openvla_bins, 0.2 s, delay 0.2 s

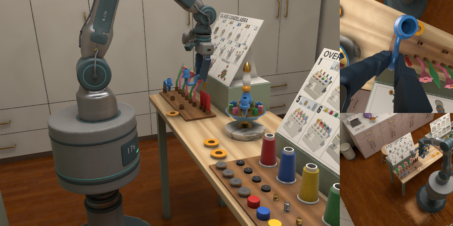R 125 -149 1449, -4 93 38, -33 -37 87, 12. Base. Camera 1330, -5 -93 -36

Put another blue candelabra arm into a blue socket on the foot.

154 133 97 134 187 150 17 128 128 128
